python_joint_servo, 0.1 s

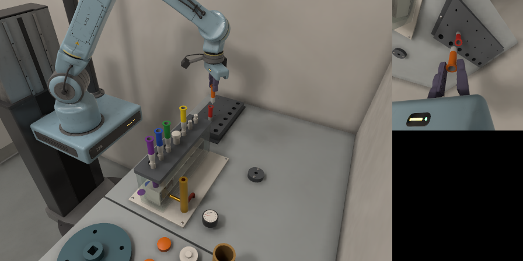R joints -33 26 -9 99 -13 65 -45, 504 225 1008, 0 0 -100, -76 65 0, 20. Torso joints 491. Camera 857 -538 1464, -38 69 -62, 88 48 0
arm.servo_j([-0.582, 0.446, -0.153, 1.735, -0.224, 1.127, -0.777])
arm.gripper.move(0.020)
torso.move(0.491)

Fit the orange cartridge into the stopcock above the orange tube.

arm.servo_j([-0.497, 0.391, -0.163, 1.755, -0.247, 1.172, -0.883])
arm.gripper.move(0.015)
